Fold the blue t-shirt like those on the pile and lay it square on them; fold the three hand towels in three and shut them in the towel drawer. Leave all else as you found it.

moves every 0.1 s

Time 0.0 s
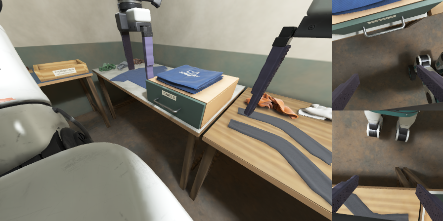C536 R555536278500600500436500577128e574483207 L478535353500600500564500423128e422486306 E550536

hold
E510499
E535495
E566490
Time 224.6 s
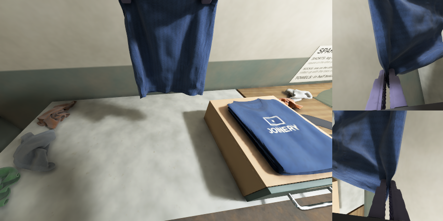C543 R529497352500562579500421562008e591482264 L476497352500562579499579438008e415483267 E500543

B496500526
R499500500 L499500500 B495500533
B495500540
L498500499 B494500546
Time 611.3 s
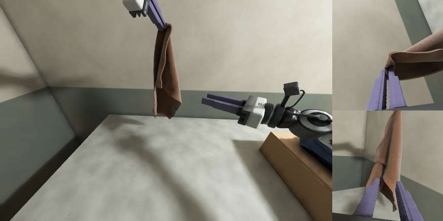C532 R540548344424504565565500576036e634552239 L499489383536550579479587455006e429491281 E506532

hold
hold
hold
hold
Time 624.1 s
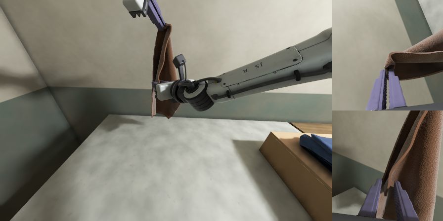C532 R492542369455517588589500546027e576494270 L499489383536550579479587455006e429491281 E506532

hold
R500500501
R500500500
hold
R500500500500500500493
hold
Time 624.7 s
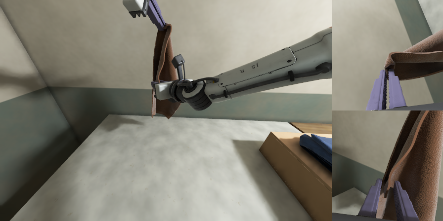C532 R491542370455517588589500546027e575495271 L499489383536550579479587455006e429491281 E506532

hold
hold
R500500500500500500493
hold
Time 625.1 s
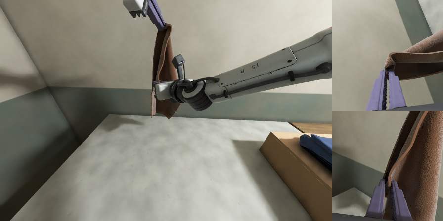C532 R491542370455517588589500546013e575495271 L499489383536550579479587455006e429491281 E506532

R500500500500500500495
hold
hold
hold
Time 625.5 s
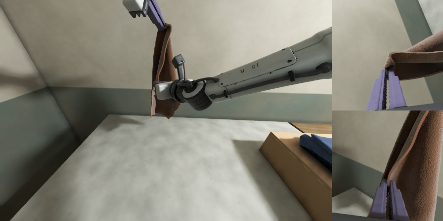C532 R491542370455517588589500546006e575495271 L499489383536550579479587455006e429491281 E506532

R500500500500500500495
hold
hold
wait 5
R503499499500498499500 L499500500500500499500
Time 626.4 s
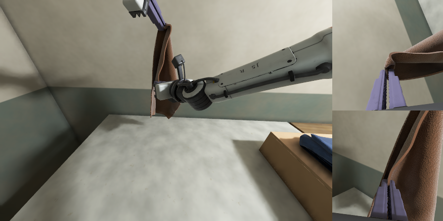C532 R491542370454517587589499546003e575495271 L499489383537550579479587455006e429491281 E506532

R507499498500496497500
R511499497501494495500 L498501501500501498500
R514499497502492494500 L497502501500502498500
R515499497502491493500 L496503502499502498500
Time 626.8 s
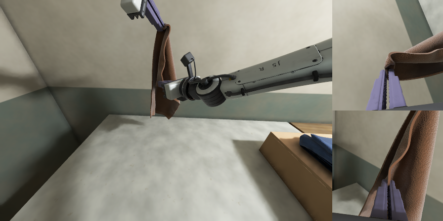C532 R497541368448519583583492555003e583495269 L497490383539549578480587455006e427492281 E506532

R516499497502492492500 L497503502499502497500
R516498498502493492500 L496502501500502497500
R516497498502493491500 L495502501500502497500
R517496499502493490500 L495503502
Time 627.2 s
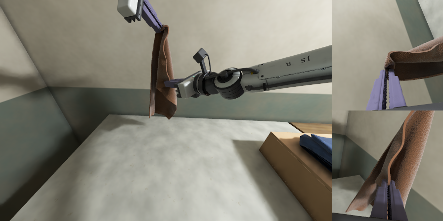C532 R504540367442524577575479563003e592496266 L495491384543548576483588455006e423494282 E506532

R517495500502494490500 L496504502499501498500
R518494501503495490500 L496504502500502497500
R518494502504496490500 L494504502500502497500
R519493504504496489500 L494505502500502497500
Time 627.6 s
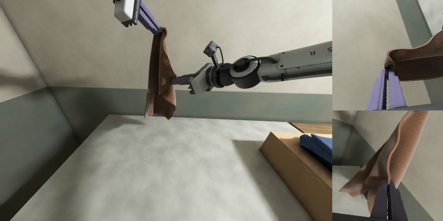C532 R512538368440530574565465567003e596495262 L493493385547546575485588455006e420497283 E506532

R519491504504496488500 L495506502499502498500
R519491505504497487500 L494506502499501498500
R519491505504498487500 L495505502500501497500
R519489505504499487500 L495505502500502497500
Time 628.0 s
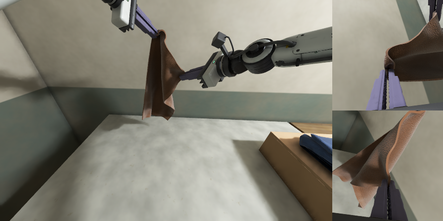C532 R519534370443536573555451567003e597492258 L491495386550545574488588454006e416499284 E506532

R519488506504500486500 L495506503500502498500
R519487508504500485500 L494506503500502497500
R519485509505501485500 L495507502499502497500
R519484509505502486500 L495508502499501498500
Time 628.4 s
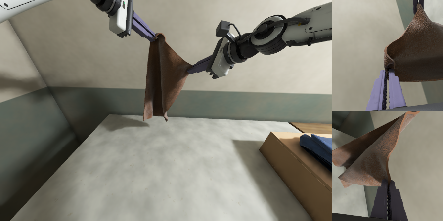C532 R529527373453543577541434563003e593487254 L489499387554544572490588454006e413503284 E506532

R519484509504502486500 L496507502500501498500
R517484509504503485500e486490496 L496506502500502497500e493505500
R516483509504503484500e485491497 L496507503500502497500
R514483509504504485500e484492498 L497507502500502497500
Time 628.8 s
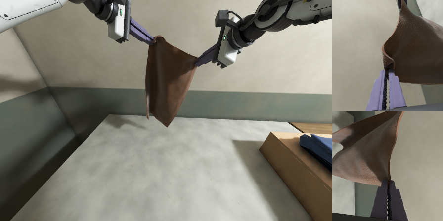C532 R537520377467548581527422557003e587482253 L487502388558542570492588454006e409506285 E506532

R514483509504505485500e485494498 L498506501499502497500
R514484509504505485500e484494499 L498506502
R513483508504506485500e483495500 L498507502500501498500
R512482508504507486500e482496501 L498506501500502497500
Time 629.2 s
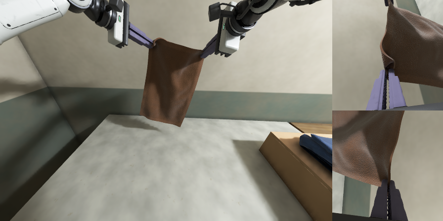C532 R543513381485549586513415551003e580480253 L486505389561540569494588454006e407508285 E506532

R510482509504507487500e481497502 L498506501500502497500
R508485507503506489500e484498503 L498505502500501498500
R506490505502504492500 L500503501500501499500
R504495503 L501502500
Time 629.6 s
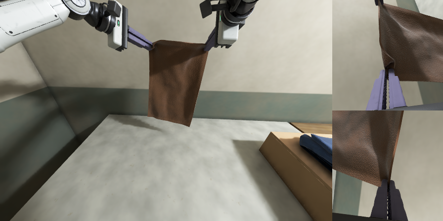C532 R546507384498547588504412547003e573479254 L486507389563538567496588454006e406511286 E506532

R502499501501501499500 L500501500
R500500500
hold
hold
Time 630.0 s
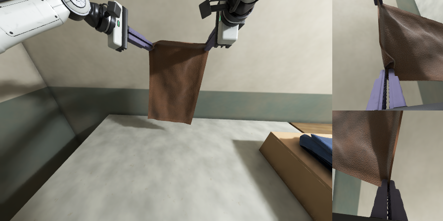C532 R546507384499547588504412547003e573479254 L486507389563538567496588453006e406511286 E506532

hold
hold
hold
hold
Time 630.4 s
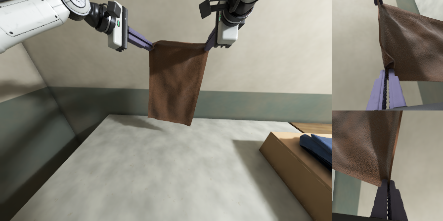C532 R546507384499547588504412547003e573479254 L486507389563538567496588453006e406511286 E506532

hold
hold
hold
hold
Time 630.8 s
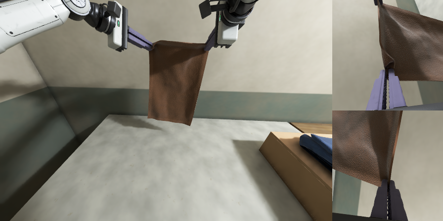C532 R546507384499547588504412547003e573479254 L486507389563538567496588453006e406511286 E506532

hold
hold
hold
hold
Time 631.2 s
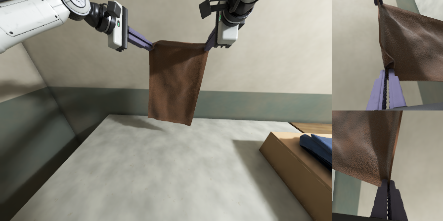C532 R546507384499547588504412547003e573479254 L486507389563538567496588453006e406511286 E506532

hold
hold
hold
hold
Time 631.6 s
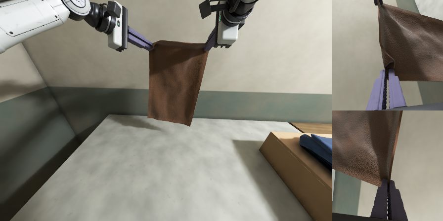C532 R546507384499547588504412547003e573479254 L486507389563538567496588453006e406511286 E506532

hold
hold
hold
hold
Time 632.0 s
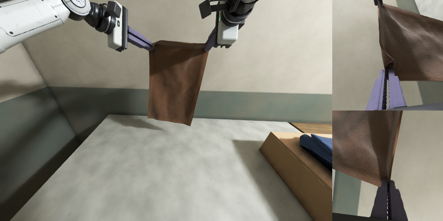C532 R546507384499547588504412547003e573479254 L486507389563538567496588453006e406511286 E506532

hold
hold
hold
R500505499 L500509499
R500512498 L499519498
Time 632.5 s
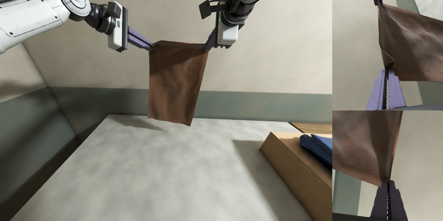C532 R546507384499547588504412547003e573479253 L486507389563538567496588454006e405512286 E506532

R499519497 L498529497
R499524494 L498535494e484512496
R499527491499500500500 L498537492499500500500e483510493
R499528488498500500500e512501498 L498535488498500500500e485509493
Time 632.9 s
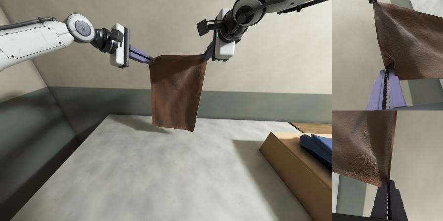C532 R546518381499547588504412547003e575479252 L485523387563539567496588453006e398517284 E506532

R499530483496500500500e517503498 L498534483496501500500e485508492
R499531477494500501500e520504497 L498533479494501500500
R498530472493499501500e524506496 L498530474493500501500
R497529468492499500500e528509498 L498528470493500501500
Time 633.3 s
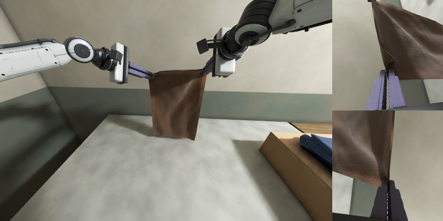C532 R545531372498553585505415553003e583480251 L484537377563544564496584446006e391520279 E506532

R497527467491500500500e528511499 L498524468492500501500
R497523467491500501500e526511500 L498522468490500501500
R497521465490500501500e525512500 L497520467490501501500
R497519463489500501500e523513500 L497518465490501501500
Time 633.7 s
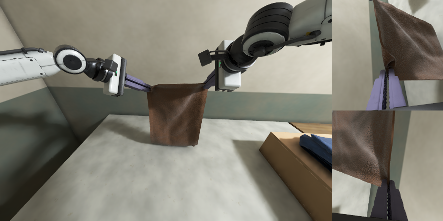C532 R544542357497564577505423564003e595485250 L483548363562552558495577436006e385520274 E506532

R496518462489500501500e522515500 L497517463489500501500
R497518461489500500500e519514501 L497516463489500501500
R497518461489500500500e514508498 L498517463489501501500
R497519461488500501500e509503495 L498517463489501501500
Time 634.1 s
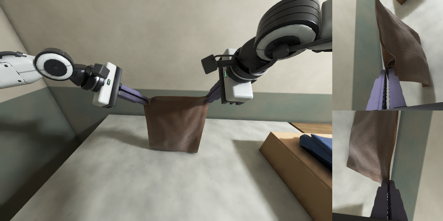C532 R542549340497575567506434575003e604490249 L481555347562562549494565425006e380522268 E506532

R496519461487500501500e506501494 L497518463488500502500
R496519461487500501500e505501495 L497519462488500502500
R497519460487500501500e505501496 L497519462487500501500
R497520460486500501500e505502496 L497519462487501501500
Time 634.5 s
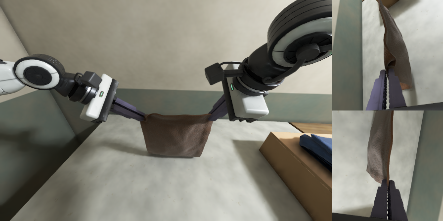C532 R541558322496585552507449585003e606491246 L480563330560571537493551414006e377523264 E506532

R497521462486500501500e504503498 L497520462487501501500
R497521464487500501500e504504501 L497521464487500501500
R497523467488500501500e503504503 L497522467488500501500
R497525470488500501500e502505505 L497525470489501501500
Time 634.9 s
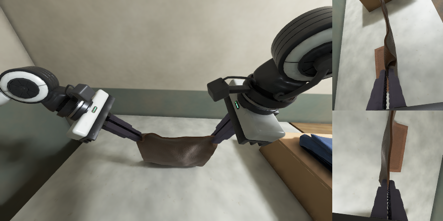C532 R539567306494594535508466594003e608492246 L479572314560577523492534406006e374526260 E506532

R498529473489500501500e502506506 L498529473490501501500
R498531475491500501500 L498532475491500501500
R498533477491500501500 L499533476491500501500
R498534479491500501500 L498534477491500501500
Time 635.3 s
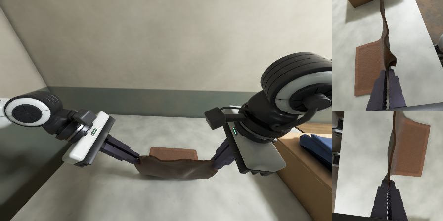C532 R538581295493598521508480598003e609495250 L478586302559580511492520402006e372531259 E506532

R499534481492500501500 L498534480491500501500
R499533482492500501500 L498534481492500501500
R498533483492500500500e496509516 L498535481492500501500
R498533485492500500500e495508516 L499534482492500501500
